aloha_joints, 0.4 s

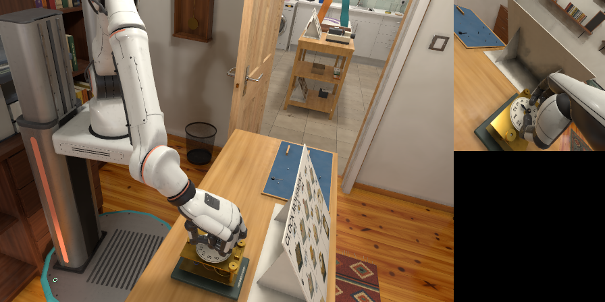R joints 55 29 110 52 44 -124, 489 -383 904, 4 0 -100, 99 10 4, 13, tips 24 42 154, 25 90 156, 9 62 97, -14 58 87, -31 57 79. Torso joints 564. Base. Camera 521 -917 1537, -5 84 -54, 99 13 10
[0.967, 0.510, 1.916, 0.912, 0.775, -2.164, 0.10, 0.024, 0.042, 0.154, 0.025, 0.090, 0.156, 0.009, 0.062, 0.097, -0.014, 0.058, 0.087, -0.031, 0.057, 0.079, 0.564, 0.000, 0.000, 0.000]

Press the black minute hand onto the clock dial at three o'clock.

[0.967, 0.492, 1.915, 0.889, 0.784, -2.142, 0.09, 0.024, 0.042, 0.154, 0.025, 0.090, 0.156, 0.009, 0.062, 0.105, -0.014, 0.057, 0.092, -0.030, 0.057, 0.081, 0.564, 0.000, 0.000, 0.000]
